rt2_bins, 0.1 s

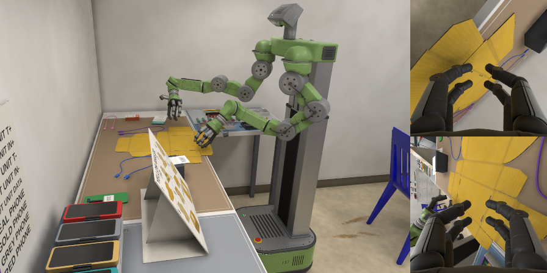R 583 -273 904, 6 76 -65, 28 -63 -72, 26, tips 18 -21 147, 18 21 147, -18 21 147, -18 -22 147. L 486 33 850, 71 14 -69, 46 65 60, 22, tips 18 19 147, 18 -19 146, -18 -19 147, -18 19 146. Base. Camera 780 1527 1464, -20 -91 -35, -98 20 3

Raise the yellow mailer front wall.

0 130 129 130 141 130 134 204 128 128 128 128 128 128 128 128 128 128 128 128 120 122 128 137 122 118 210 128 128 128 128 128 128 128 128 128 128 128 128 128 128 128
